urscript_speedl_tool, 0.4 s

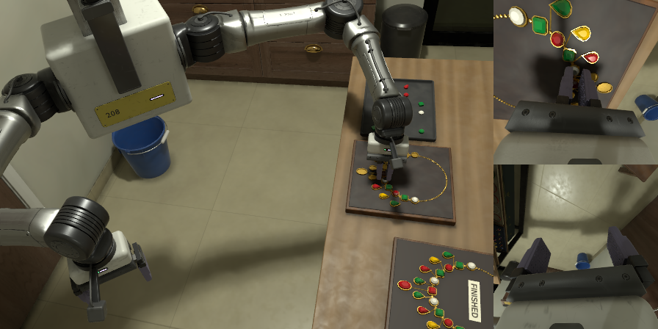R -322 688 367, 0 100 0, -92 0 -40, 94. L 245 899 743, -6 97 -25, -97 0 24, 13. Camera 1742, -9 74 67, 99 13 0

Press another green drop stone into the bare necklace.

speedl(in_tool([0.000, 0.000, 0.000, 0.00, 0.00, 0.00]), a=5) # right
rq_move(0) # right
speedl(in_tool([0.002, -0.001, -0.010, 0.00, 0.00, 0.00]), a=5) # left
rq_move(180) # left
